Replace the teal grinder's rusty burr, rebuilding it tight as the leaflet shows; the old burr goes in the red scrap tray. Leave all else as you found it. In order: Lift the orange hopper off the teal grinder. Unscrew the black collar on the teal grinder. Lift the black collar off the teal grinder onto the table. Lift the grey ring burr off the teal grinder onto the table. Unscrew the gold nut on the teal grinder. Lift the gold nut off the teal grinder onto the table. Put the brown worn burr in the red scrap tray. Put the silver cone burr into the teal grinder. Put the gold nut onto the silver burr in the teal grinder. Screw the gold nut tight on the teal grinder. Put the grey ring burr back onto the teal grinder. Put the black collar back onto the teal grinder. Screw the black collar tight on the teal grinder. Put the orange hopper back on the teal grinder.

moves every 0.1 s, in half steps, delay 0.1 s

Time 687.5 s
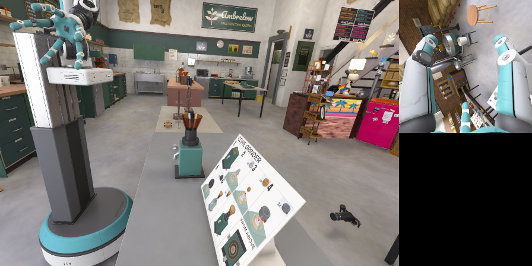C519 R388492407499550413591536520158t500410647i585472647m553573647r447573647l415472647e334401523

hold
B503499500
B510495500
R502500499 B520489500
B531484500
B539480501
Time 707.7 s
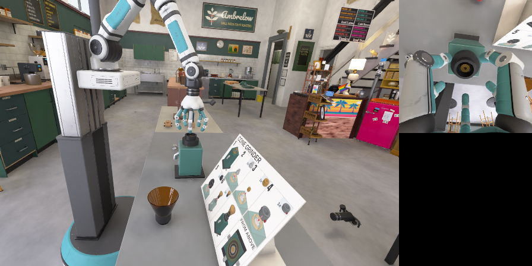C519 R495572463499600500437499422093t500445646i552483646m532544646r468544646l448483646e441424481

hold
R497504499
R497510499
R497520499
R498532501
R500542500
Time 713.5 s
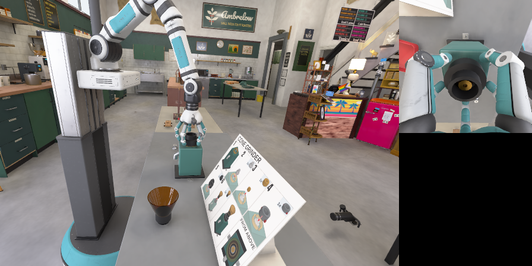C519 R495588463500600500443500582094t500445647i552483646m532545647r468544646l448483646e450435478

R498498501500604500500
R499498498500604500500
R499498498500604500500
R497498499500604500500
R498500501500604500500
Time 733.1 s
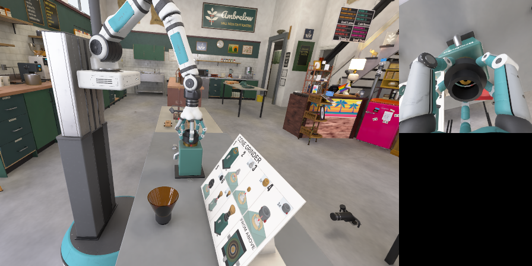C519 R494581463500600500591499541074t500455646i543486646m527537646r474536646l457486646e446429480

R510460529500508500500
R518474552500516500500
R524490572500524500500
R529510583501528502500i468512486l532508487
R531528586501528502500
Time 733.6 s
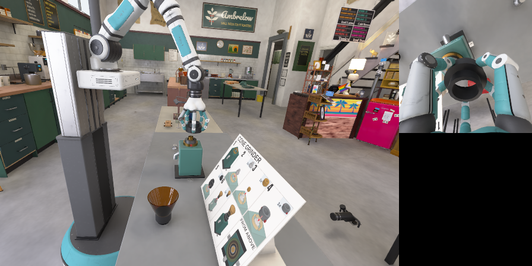C519 R499575476500600500596500527074t500455646i543486646m527537646r474536646l457486646e446427489

R529546583500528500500
R527560577502526499500
R521572567502522499500
R519582554500520500500
R514588547500518500500
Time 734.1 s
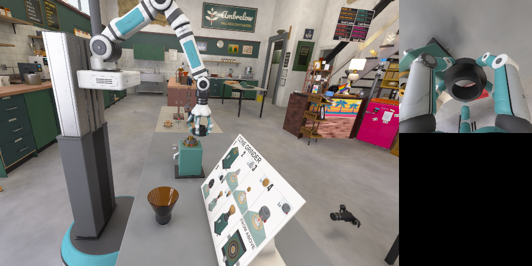C519 R507591497499600500600501503074t500455646i544486646m527537646r473536646l457486646e459442499

R515592545501516497500
R514594543501514497500
R513592541502514499500
R511582533502514499500
R508572525501510497500
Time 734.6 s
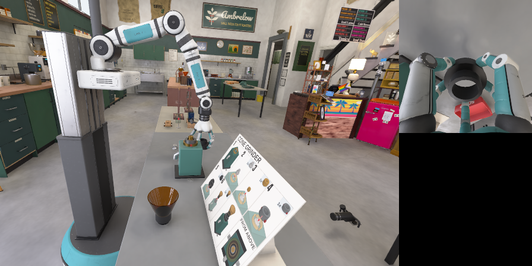C519 R512617509499600500599501488074t500455646i544486646m526537646r473536646l457486646e469464507

R505554516501506497500
R501538509
R499522503500502500500
R499512498
hold
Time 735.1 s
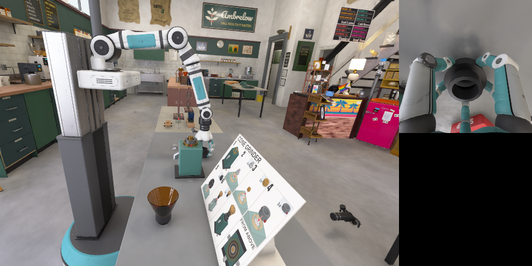C519 R513629513499600499599501483074t500455646i544486646m526537646r473536646l457486646e471474509

R499500498
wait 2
Rt500518495i475509492m486477491r516480492l525507492
R499500498500502500500t500506499i491503498m495492498r506493498l509502498
Rt500499500i500500501m500500501r500500501l500500501
Ri501500500m500501500r499500500l499500500
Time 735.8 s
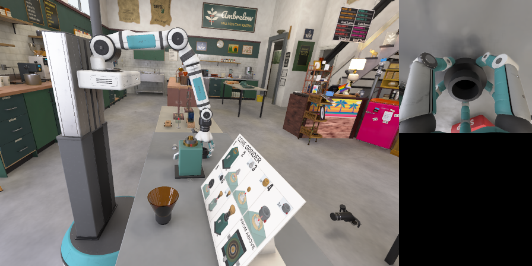C519 R513629513500600500598500482076t500454646i544486646m527537646r473537646l457485646e471474509

Rr499500500
R496500498t500500499m500500499r500500499
Rt500498500i502500500m502502500r499502500l498499500
Rt500493500i506498500m505506500r496507500l493498500
Rt500492501i508497500m506507500r495508500l491497500
Rt500495500i505498500m503504500r497505500l494498500
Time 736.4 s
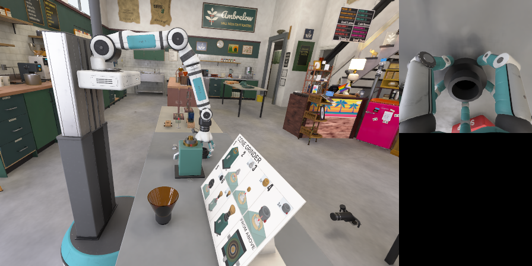C519 R513630513500600500598500482087t500448646i549485646m530542646r470541646l452484646e471474509

Rt500498500l498500500
R501496497
hold
hold
hold
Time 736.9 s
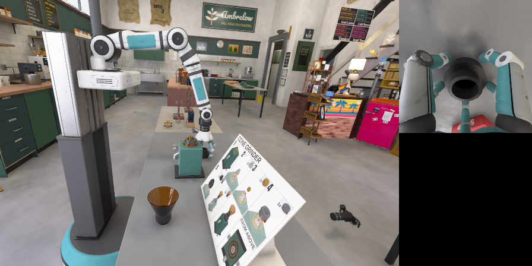C519 R513629513500600500598500483094t500445646i552483646m532545646r468545646l448483646e471474509

R499492498
R499486498
R497474499
R496462498
R498448497
R497442495
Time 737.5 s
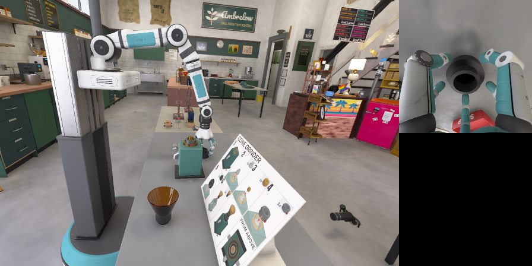C519 R513623512500600500598500483094t500445646i552483646m532545646r468545646l448483646e469466509

R496434489500504500500
R491426482500506500500t500502500i498500500m499499500r501499500l502500500
R488416472501508502500t500505500i495501500m497496500r503496500l505502500
R486412462501512502500t500508500i492503500m495493500r505493500l508503500
R484410454500514500500t500510500i490503500m494491500r506491500l510503500
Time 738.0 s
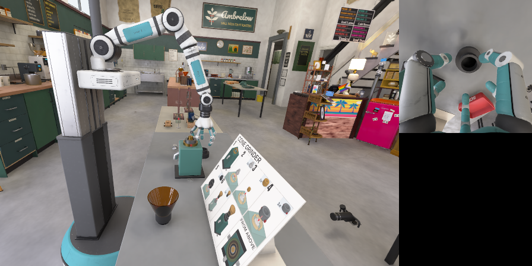C519 R511603508500600500597500477089t500448646i550484646m531543646r469543646l450484646e462448504

R481412449500516500500t500503500i496502500m497496500r502496500l504501500
R476420440500520500500t500509498i487504497m492489497r508489497l513504497
R473430428500524500500t500501500i499500500m499499500r501499500l501500500
R469442418501526502500t500502500i497501500m498498500r502498500l503501500
R468454412501530502500t500508499i489504498m493491498r507491498l511504498
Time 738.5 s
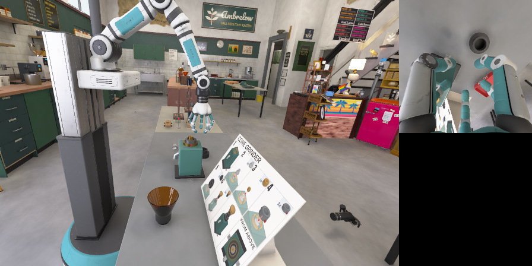C519 R505581492500600500591500460067t500457645i539487645m524533645r476533645l461487645e450431494

R465468407498532501500t500499501i501500501m500501501r499501501l499500501
R465482407498532501500t500499501m502503501
R469500418498528501500
R473518432500524500500
R482532455500516500500m501501500
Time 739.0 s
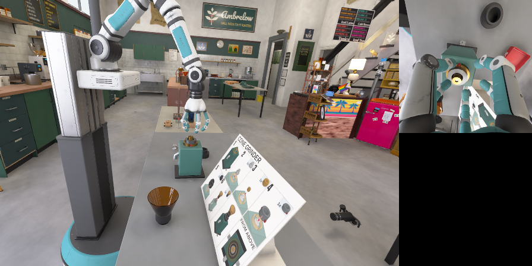C519 R497577468500600500577500436068t500458646i540487647m524534646r475534647l460487647e445428482

R489536474498508501500
R494534490498504501500
R498530497t500501500i498500500m499499500r501499500l502501500
R499520498t500505500i495501500m497496500r503496500l505502500
R497510499
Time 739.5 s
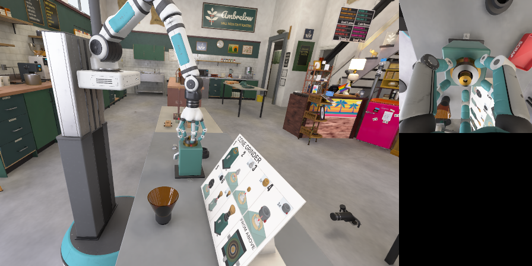C519 R495586463499600500572501431068t500458646i540487647m525534646r475534647l461487647e449434478

R498504501t500505500i495502500m498496500r503496500l505501500
R498500501t500505500i495502500m498496500r503496500l505501500
Rt500505500i495502500m497496500r503496500l505501500
Rt500499500i495502500m497496500r503496500l505502500
Rt500498500i498501500m497496500r500500499l505502500
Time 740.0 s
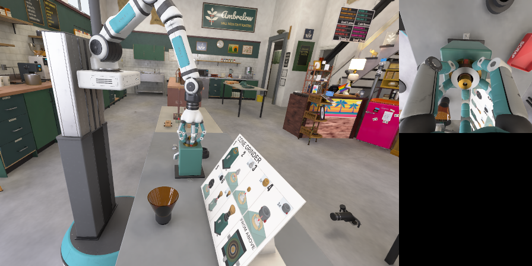C519 R495587463499600500572501431054t500465647i533489647m521528646r479529647l468489647e450434478

Ri500500499m497496500l500500499
Rt500505498i493502497m497496498r504494497l507502497
Rt500513496i483506493m491487494r511485494l517506493
Rt500520492i474509487m485480487r516478488l526509487
Rt500520492i473509486m484478486r516477487l528510485
hold
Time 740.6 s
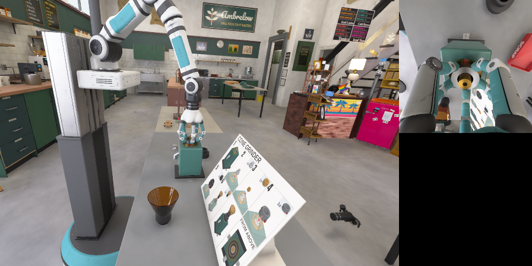C519 R495587463499600500572501431049t500467646i530490646m518526646r481527646l469490646e450434478

R497492499t500518492m485479487l527509486
R497486499i474509487
R497472499
R497460499
R497450499
R494448494500502500500
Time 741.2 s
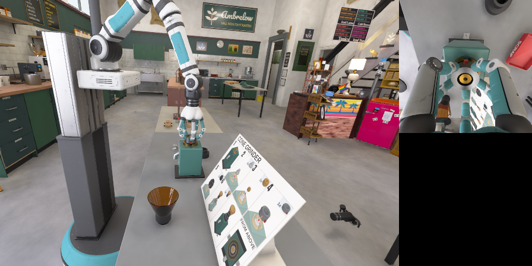C519 R495581463499600500572500431049t500467646i530490646m518526646r481527646l469490646e445429480

R483454483500506500500
R470466469500512500500
R453484453500520500500
R442504442500524500500i474510486m486479487r515476487
R436522436500528500500
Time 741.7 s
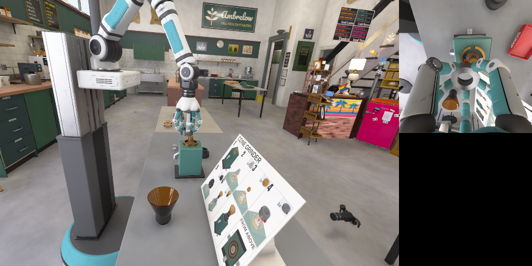C519 R487573455500600500564500423049t500467646i530490646m518526646r481527646l469490646e438423475

R436536436500528500500
R439550441500526500500
R446562446500524500500
R453572453498522501500
R456578459498520501500
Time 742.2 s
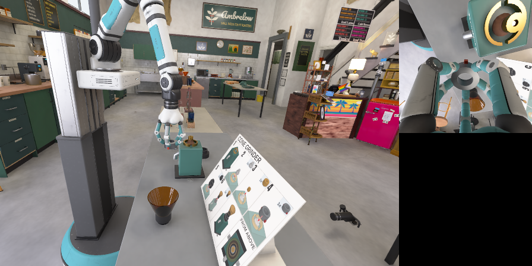C519 R471587439500600501543501410049t500467646i530490646m518526646r481527646l469490646e439432461

R458582462500518500500
R462586464499516498500i475511487m486479488l528509485
R466586467497516499500
R469584472498514501500
R475578478500510500500
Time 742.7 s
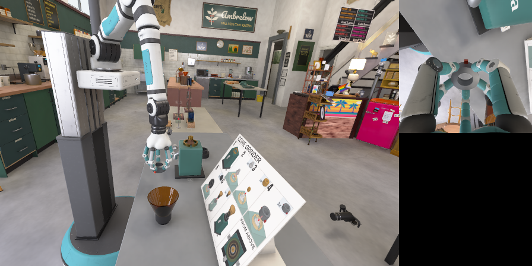C519 R461611429500600501527501404049t500467646i530490646m518526646r481527646l469490646e442452445

R482568485499508498500
R488550491
R493534497500502500500
R497518499
R498508501
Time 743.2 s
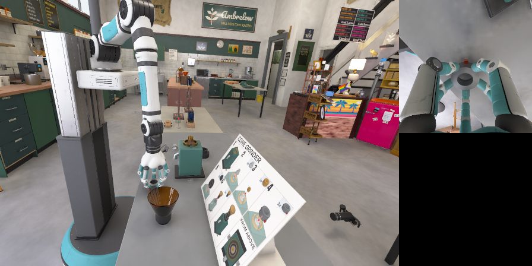C519 R458627425500600501522501403049t500467646i530490646m518526646r481527646l469490646e443464440

hold
R498498504
hold
hold
R498500501500502500500t500514495i480508491m490484492r511481491l521507490
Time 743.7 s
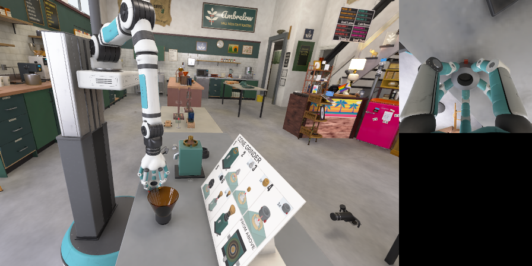C519 R458627426500600501523501403049t500467646i530490646m518526646r481527646l469490646e444465440

Rt500505499i493503498m496494498r504493498l508503498
R498500501499502498500t500499500i501500500m500501500r500500501l500500501
Rr500501500l499500500
R497500502t500499499m500500499r500500499
Ri500500499m500500499r499500499l500500499
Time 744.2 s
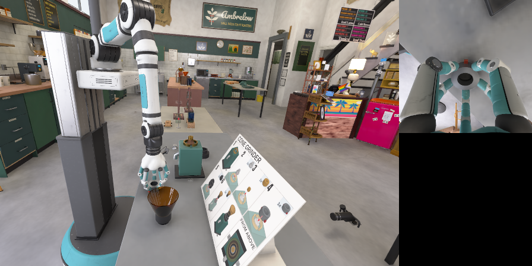C519 R458627425500600500521500402053t500465646i532489646m519528646r480529646l467489647e444465440

Rt500497500i502499500m502502500r498501500l498499500
Rt500493500i508497500m505507500r495505500l492497499
Rt500492500i509497500m506507500r495506500l490497499
Rt500495501i507498501l493498500
Rm502502501r499502501l497499501
